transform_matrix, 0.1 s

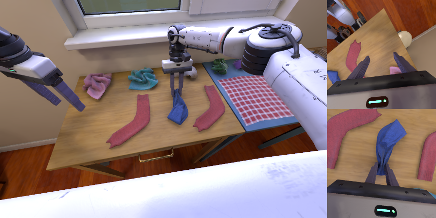R 537 -134 835, -31 -1 -95, -4 100 0, 27. L 421 282 968, 0 0 -100, 39 92 0, 90. Base. Head -8 55. Camera 141 -10 1275, 57 -8 -82, -14 -99 0
right matrix: -0.950 -0.042 -0.308 0.537 -0.040 0.999 -0.013 -0.134 0.308 0.000 -0.951 0.835; gripper: 0.027
left matrix: -0.921 0.390 -0.001 0.421 0.390 0.921 0.002 0.282 0.002 0.001 -1.000 0.968; gripper: 0.090
base: 0.000 0.000 0.000
head: -0.139 0.961

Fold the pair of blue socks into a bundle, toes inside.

right matrix: -0.951 -0.041 -0.308 0.537 -0.039 0.999 -0.012 -0.134 0.308 0.000 -0.951 0.834; gripper: 0.022
